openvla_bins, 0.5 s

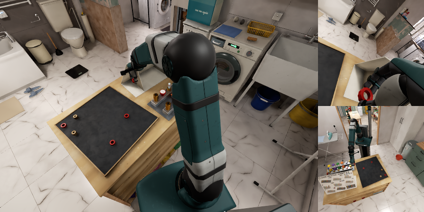R -139 -152 810, 0 61 79, -42 -72 55, 23, tips 15 26 124, 24 64 125, 6 63 125. Base. Head -18 52. Camera 778, 0 -62 -79

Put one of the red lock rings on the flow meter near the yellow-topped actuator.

224 126 122 128 152 160 21 128 128 128 128 128 128 128 128 128 128 128 128 128 128
